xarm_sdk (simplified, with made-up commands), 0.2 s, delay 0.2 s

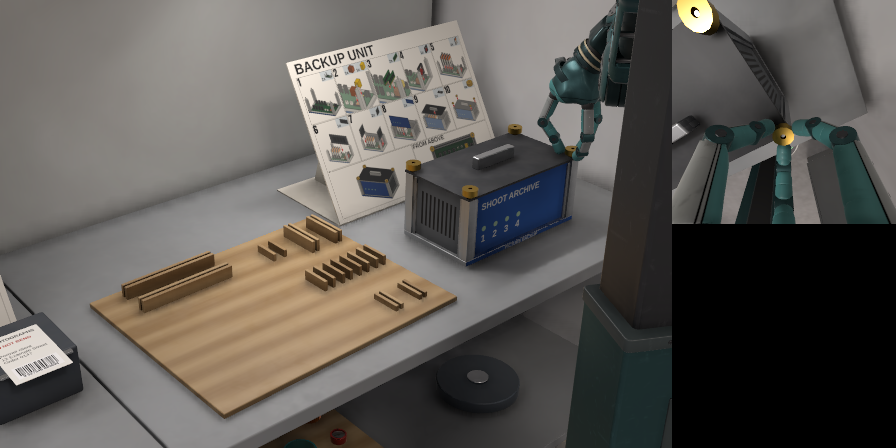R 541 -142 141, 0 -1 -100, -53 -85 1, 25, tips 0 -22 151, 17 10 151, -18 10 151. Base. Camera -926 557 816, 87 -17 -46, -19 -98 -1
arm.set_servo_cartesian([541.1, -142.4, 141.0, 179.6, -0.2, -32.3])
arm.set_gripper_position(142)
arm.move_thumb(0.0, -21.6, 151.2)
arm.move_index(17.3, 10.0, 151.3)
arm.move_middle(-17.7, 10.2, 151.4)
base.move(0.0, 0.0, 0.0)

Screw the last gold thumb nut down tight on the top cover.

arm.set_servo_cartesian([541.5, -142.5, 141.2, 179.8, 0.0, -25.3])
arm.set_gripper_position(27)
arm.move_thumb(0.0, -5.3, 144.5)
arm.move_index(-2.7, -1.6, 140.3)
arm.move_middle(1.1, -0.7, 140.6)
